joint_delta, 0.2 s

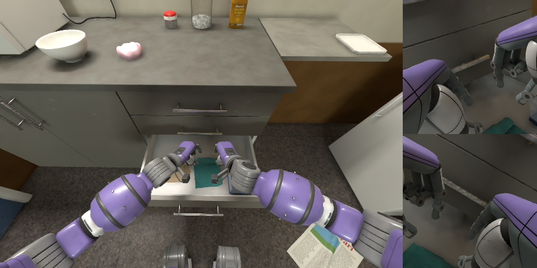R joints 52 38 -64 108 -14 -51 77, 478 -67 622, 24 18 -95, 96 9 26, 16, tips 15 25 124, 15 69 125, 6 44 75, -10 40 66. L joints 40 28 -44 101 8 -30 45, 477 12 622, 17 -43 -89, -93 22 -28, 17, tips 15 -24 124, 15 -69 125, 6 -44 74, -10 -40 66. Torso joints 322. Base. Head 0 54. Camera 187 0 1192, 58 0 -81, 0 -100 0

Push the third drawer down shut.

R509526494526520506478503t500497500i500503500m500500500r500500499 L486499506523477477498495t500495499i501505499m500500500r500500500 B500500500 E500500
